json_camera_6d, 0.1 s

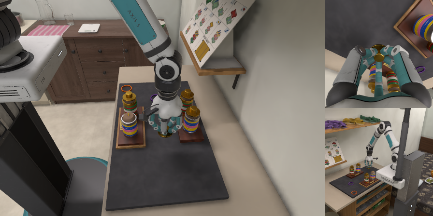R 12 71 674, -2 74 67, 18 -66 73, 21, tips 0 -19 146, 19 -6 146, 11 15 146, -10 14 146, -17 -6 146. Base. Camera 1464, 3 -74 -67
{"arm": {"position": [0.012, 0.071, 0.674], "rotation": [-0.984, -0.133, 0.118, 0.176, -0.656, 0.733], "gripper": 0.021, "thumb": [0.000, -0.019, 0.146], "index": [0.019, -0.006, 0.146], "middle": [0.011, 0.015, 0.146], "ring": [-0.010, 0.014, 0.146], "little": [-0.017, -0.006, 0.146]}, "base": [0.000, 0.000, 0.000]}

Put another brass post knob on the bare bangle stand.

{"arm": {"position": [-0.022, 0.044, 0.669], "rotation": [-0.999, -0.040, 0.003, 0.029, -0.672, 0.740], "gripper": 0.007, "thumb": [0.000, -0.006, 0.139], "index": [0.002, 0.000, 0.137], "middle": [0.000, -0.001, 0.135], "ring": [0.000, 0.000, 0.136], "little": [0.000, 0.000, 0.136]}, "base": [0.000, 0.000, 0.000]}
